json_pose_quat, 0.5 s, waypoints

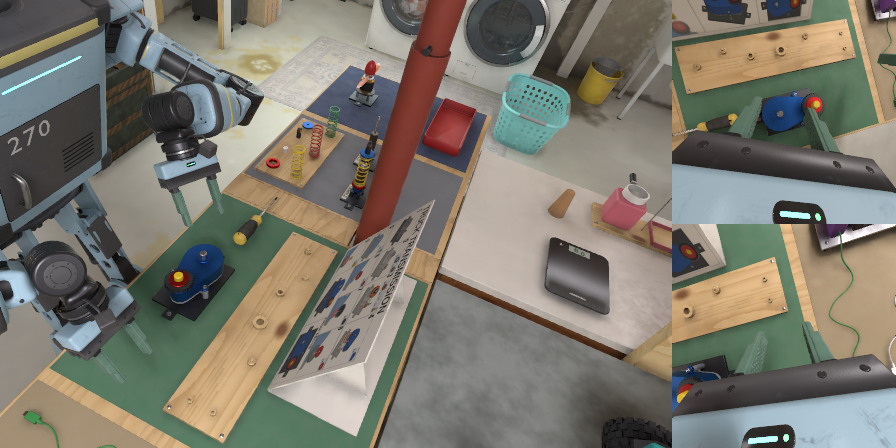R 491 -275 121, 51 -3 -86, -5 -100 0, 50. L 435 16 197, 49 -24 -84, -44 -90 0, 60. Base. Camera 841 -521 884, -17 68 -71, 91 39 16
{"right": {"position": [0.491, -0.275, 0.121], "rotation": [0.010, 0.964, -0.026, 0.265], "gripper": 0.050}, "left": {"position": [0.435, 0.016, 0.197], "rotation": [0.065, 0.935, -0.217, 0.275], "gripper": 0.060}, "base": [0.000, 0.000, 0.000]}

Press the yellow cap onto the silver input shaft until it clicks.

{"done": true}
